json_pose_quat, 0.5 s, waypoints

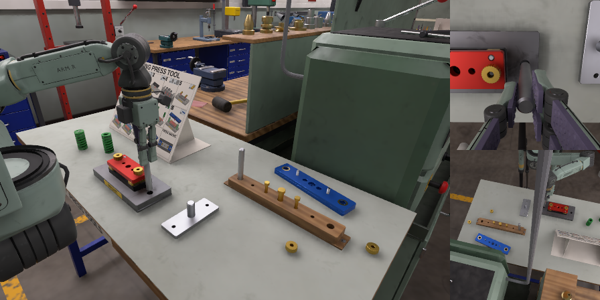R 512 130 141, 0 0 -100, 0 -100 0, 14. Base. Camera 198 -429 485, 65 60 -47, 68 -73 2
{"arm": {"position": [0.512, 0.130, 0.141], "rotation": [0.001, 1.000, -0.002, -0.001], "gripper": 0.014}, "base": [0.000, 0.000, 0.000]}

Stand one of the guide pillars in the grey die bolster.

{"arm": {"position": [0.511, 0.130, 0.133], "rotation": [0.000, 1.000, -0.002, -0.001], "gripper": 0.000}}
